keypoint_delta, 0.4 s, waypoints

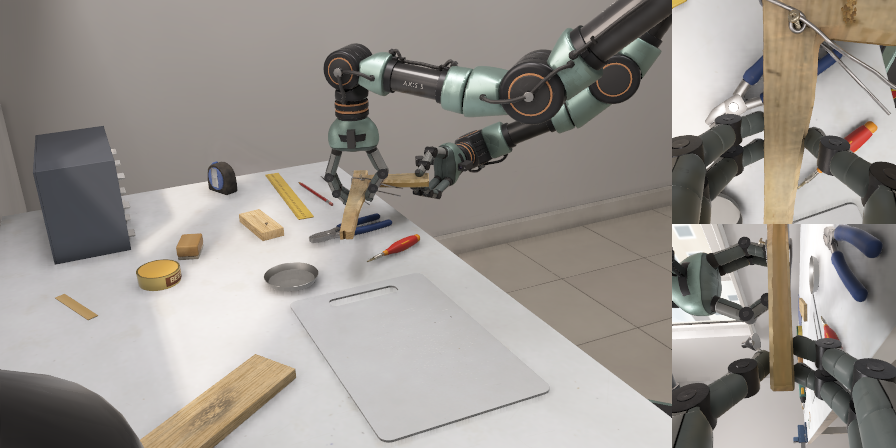R 141 459 1292, -59 -1 -81, 0 100 -1, 11, tips 0 -15 145, 12 13 147, -12 12 147. L 13 451 1208, 1 100 3, 99 0 -12, 25, tips 0 22 145, 12 -20 146, -12 -19 146. Camera 1302, -2 39 92, 100 6 0

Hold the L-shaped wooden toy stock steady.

R500500500500511500500489500t500524487i500480490m500481491 L500500500508499499492499501t500505501i500495500m500495500
